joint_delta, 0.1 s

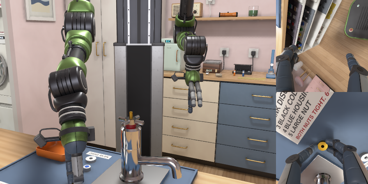R joints -8 34 40 15 -35 158, 701 -122 25, 0 0 -100, -93 -36 0, 20, tips 0 -19 146, 12 17 147, -12 19 147. L joints 0 -39 128 0 -104 0, 254 221 84, 44 0 -90, -90 0 -44, 126, tips 0 75 145, 12 -74 147, -12 -74 147. Torso joints 779. Base. Camera 1268 41 375, -97 -3 -22, -3 100 0

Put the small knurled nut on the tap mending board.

R498497510478497534508t500496500i500506500m500505500
